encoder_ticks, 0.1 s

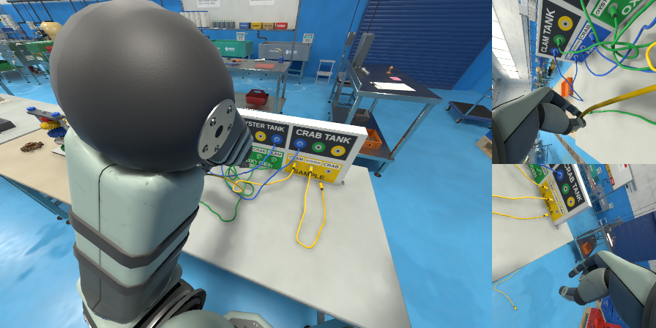R joints 169 -14 -38 113 -47 -24 -25, 470 -276 1077, 8 -19 -98, 90 43 -1, 11, tips 13 23 104, 13 56 105, 5 36 62, -9 34 55. L joints 165 -13 -12 130 32 -24 27, 357 394 981, -33 25 -91, -52 -85 -5, 0, tips 11 -31 105, 14 -46 106, 5 -38 53, -8 -37 46. Torso joints 628. Base. Head 35 41. Camera 122 48 1369, 61 43 -66, 57 -82 0
3976,1888,1611,3330,1514,1775,1762,11,13,23,104,13,56,105,5,36,62,-9,34,55,3920,1898,1908,3524,2412,1778,2355,0,11,-31,105,14,-46,106,5,-38,53,-8,-37,46,628,0,0,2048,2446,2519

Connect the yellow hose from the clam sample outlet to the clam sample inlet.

3976,1887,1611,3329,1514,1775,1763,11,12,22,104,12,56,105,5,36,63,-9,34,55,3947,1951,1846,3525,2366,1908,2156,0,15,-57,94,19,-20,93,5,-38,53,-8,-36,47,628,0,0,2048,2446,2519
